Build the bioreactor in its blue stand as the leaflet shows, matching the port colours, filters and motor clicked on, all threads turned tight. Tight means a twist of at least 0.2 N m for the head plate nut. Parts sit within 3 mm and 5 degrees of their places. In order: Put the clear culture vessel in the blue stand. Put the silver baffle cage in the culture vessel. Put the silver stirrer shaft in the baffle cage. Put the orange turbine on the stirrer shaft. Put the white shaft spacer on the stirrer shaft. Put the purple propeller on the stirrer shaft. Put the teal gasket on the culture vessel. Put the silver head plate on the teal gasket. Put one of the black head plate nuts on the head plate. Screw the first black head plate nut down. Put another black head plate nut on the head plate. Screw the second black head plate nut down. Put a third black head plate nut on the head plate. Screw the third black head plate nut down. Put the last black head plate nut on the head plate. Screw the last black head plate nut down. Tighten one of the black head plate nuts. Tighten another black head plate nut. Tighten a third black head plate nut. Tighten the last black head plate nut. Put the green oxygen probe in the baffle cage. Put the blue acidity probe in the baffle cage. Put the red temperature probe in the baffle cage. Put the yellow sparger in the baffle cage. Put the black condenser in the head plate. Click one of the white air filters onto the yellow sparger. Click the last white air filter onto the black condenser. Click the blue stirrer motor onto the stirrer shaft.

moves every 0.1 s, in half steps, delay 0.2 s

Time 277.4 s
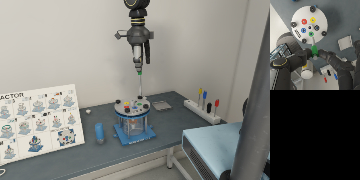C521 R504546437501600506517494598011t500481675i530600674m500515677r470594676e590437368

hold
hold
hold
R502516501
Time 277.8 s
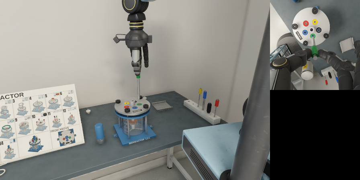C521 R503549437501600505516495599011t500481675i530600674m500515677r470594676e589437370

R502534501
R503538499501500498500
R501528498
R501518498502500501500
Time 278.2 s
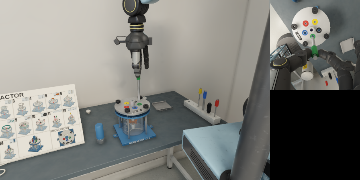C521 R503552437501600505516495599011t500481675i530600674m500515677r470594676e589437371

R500516500
R502510501
hold
hold
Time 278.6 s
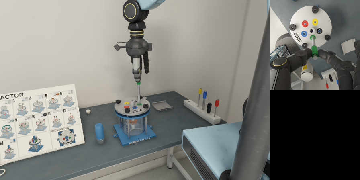C521 R503557437501600506516494598011t500481675i530600674m500515677r470594676e588437373

hold
R499524502
R499552502
R499572502
